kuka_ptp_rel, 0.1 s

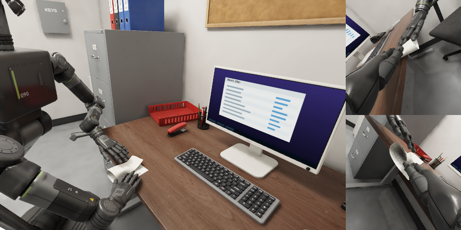R joints 68 29 -115 43 -2 61 56, 502 -152 677, 0 41 -91, 0 91 41, 30, tips 56 104 75, 27 143 97, 5 154 102, -18 145 97, -40 123 85. L joints 22 31 -66 116 -12 -55 53, 381 13 721, 27 -14 -95, -85 43 -30, 29, tips 55 -104 74, 27 -143 97, 5 -153 102, -18 -144 98, -40 -123 85. Torso joints 267. Camera 749 -666 1285, -10 91 -39, 99 12 2

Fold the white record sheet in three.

R: GRIP(14.8)
L: PTP_REL {A1 1.87, A2 -1.89, A3 0.78, A4 -0.34, A5 3.87, A6 -4.89, A7 -0.99}
